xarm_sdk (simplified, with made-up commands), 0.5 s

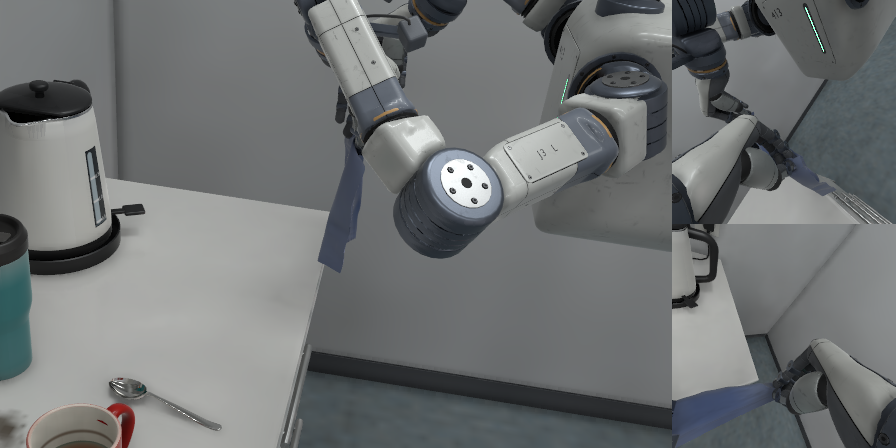R 336 -34 239, 2 4 -100, 68 -74 -2, 0, tips 15 36 125, 21 49 125, 4 48 125, -13 47 121, -28 49 109. L 339 129 240, 0 -1 -100, 46 89 -1, 0, tips 15 -41 123, 21 -56 125, 4 -56 124, -12 -52 122, -28 -54 109. Camera 310 1036 628, 5 -87 -49, -99 -12 11
right.set_servo_cartesian([335.6, -33.9, 238.9, -179.0, -2.4, 42.6])
right.set_gripper_position(0)
right.move_thumb(14.6, 36.0, 125.0)
right.move_index(21.0, 48.8, 125.2)
right.move_middle(3.6, 47.6, 125.1)
right.move_ring(-12.6, 47.3, 121.2)
right.move_little(-28.0, 48.8, 109.5)
left.set_servo_cartesian([339.0, 129.2, 240.3, -179.3, 0.2, 152.7])
left.set_gripper_position(0)
left.move_thumb(15.0, -41.5, 122.9)
left.move_index(21.0, -56.1, 124.7)
left.move_middle(4.3, -55.8, 124.2)
left.move_ring(-12.3, -51.5, 121.7)
left.move_little(-27.8, -54.0, 109.3)

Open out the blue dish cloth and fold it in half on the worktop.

right.set_servo_cartesian([330.0, -34.0, 227.4, -179.1, -2.4, 42.6])
right.set_gripper_position(2)
right.move_thumb(15.6, 46.5, 121.3)
right.move_index(20.4, 43.5, 123.4)
right.move_middle(3.9, 45.5, 124.0)
right.move_ring(-12.5, 47.6, 121.6)
right.move_little(-27.9, 49.1, 109.4)
left.set_servo_cartesian([334.0, 129.4, 228.8, -179.3, 0.2, 152.7])
left.set_gripper_position(2)
left.move_thumb(15.4, -42.5, 122.2)
left.move_index(20.7, -54.3, 124.4)
left.move_middle(4.3, -55.5, 124.4)
left.move_ring(-12.3, -51.4, 121.7)
left.move_little(-27.8, -53.9, 109.3)
